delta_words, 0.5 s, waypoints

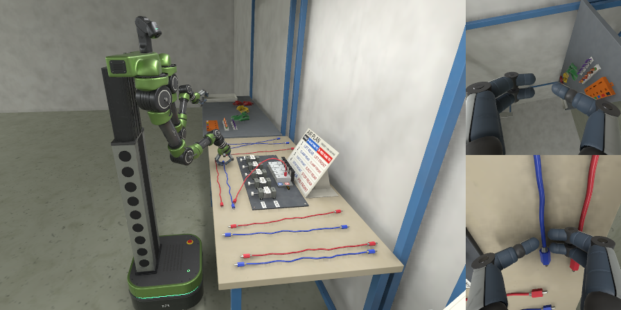R -63 804 1651, -4 100 6, -99 -3 -14, 12, tips 0 -15 128, 12 15 130, -12 15 130. L -207 431 2118, 71 10 70, -24 96 12, 23, tips 0 21 130, 12 -19 130, -12 -19 130. Base. Camera 804, 0 40 91, 100 0 0

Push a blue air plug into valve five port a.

R down 2 tipaway 0 close 12t500507502i500491501m500494500 L right 0 tipaway 0 close 1t500500500i500500500m500500500 B499500500
